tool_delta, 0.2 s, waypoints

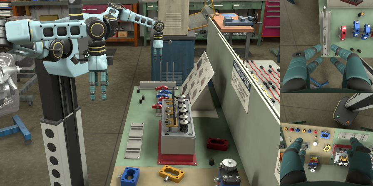R -153 432 1038, 0 100 0, -3 0 100, 112, tips 19 -66 131, 19 66 131, -19 66 131, -19 -66 131. L 104 621 1995, -1 100 -1, -7 -1 -100, 20, tips 19 18 131, 19 -19 132, -19 -18 131, -19 18 132. Base. Camera 831, -1 40 92, 100 2 0

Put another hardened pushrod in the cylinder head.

R500500500t500500500i500500500m500500500r500500500 L500492500501500500499t500501500i500500500m500500500r500500500 B500500500
